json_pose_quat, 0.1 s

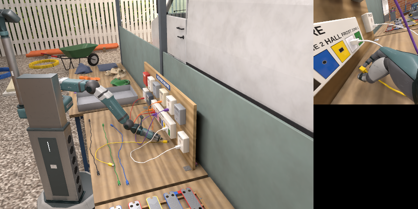R -87 -788 38, 40 -77 -50, -89 -46 0, 15, tips 15 25 125, 15 68 126, 6 43 74. Base. Camera -1619 -940 964, 91 10 -40, 9 -100 -4
{"arm": {"position": [-0.087, -0.788, 0.038], "rotation": [0.258, 0.740, -0.449, 0.430], "gripper": 0.015, "thumb": [0.015, 0.025, 0.125], "index": [0.015, 0.068, 0.126], "middle": [0.006, 0.043, 0.074]}, "base": [0.000, 0.000, 0.000]}

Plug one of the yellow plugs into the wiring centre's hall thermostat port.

{"arm": {"position": [-0.094, -0.803, 0.028], "rotation": [0.260, 0.742, -0.447, 0.427], "thumb": [0.015, 0.026, 0.125]}, "base": [0.000, 0.000, 0.001]}
